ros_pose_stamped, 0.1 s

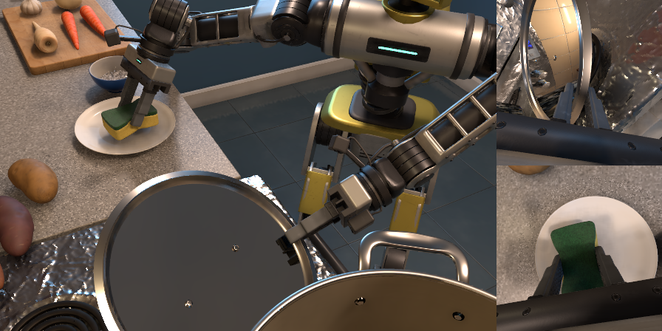R 338 -469 52, 42 -27 -87, -57 -82 -1, 46. L 534 -87 47, 58 -69 -44, -59 1 -81, 18. Camera 1063 -9 638, -73 -22 -65, -31 95 3
right_pose: {position: {x: 0.3377, y: -0.4693, z: 0.0523}, orientation: {x: 0.922, y: -0.288, z: 0.247, w: 0.071}}
right_gripper: {position: 0.0459}
left_pose: {position: {x: 0.5336, y: -0.0870, z: 0.0472}, orientation: {x: -0.464, y: 0.709, z: -0.527, w: 0.063}}
left_gripper: {position: 0.0181}

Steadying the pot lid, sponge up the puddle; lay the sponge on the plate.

right_pose: {position: {x: 0.3314, y: -0.4861, z: 0.0373}, orientation: {x: 0.921, y: -0.291, z: 0.248, w: 0.075}}
right_gripper: {position: 0.0439}
left_pose: {position: {x: 0.5335, y: -0.0870, z: 0.0454}, orientation: {x: -0.465, y: 0.711, z: -0.524, w: 0.062}}
left_gripper: {position: 0.0131}
